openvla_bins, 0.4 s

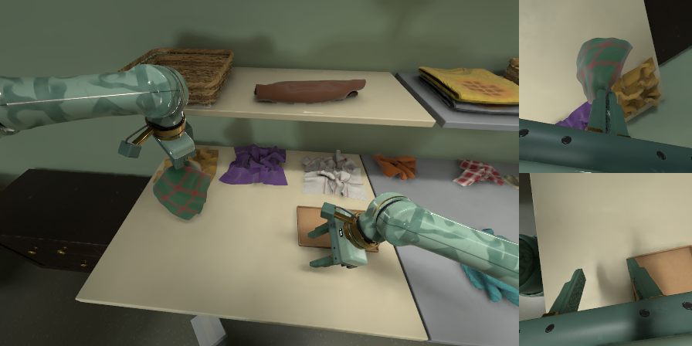R 136 186 500, -49 52 70, 8 -77 63, 60. L -205 -26 507, -19 52 83, -66 -70 28, 2. Base. Head 6 46. Camera 1406, 0 -70 -72

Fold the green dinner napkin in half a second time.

138 122 128 128 128 128 140 105 117 146 136 122 134 0 128 128 128 128 128
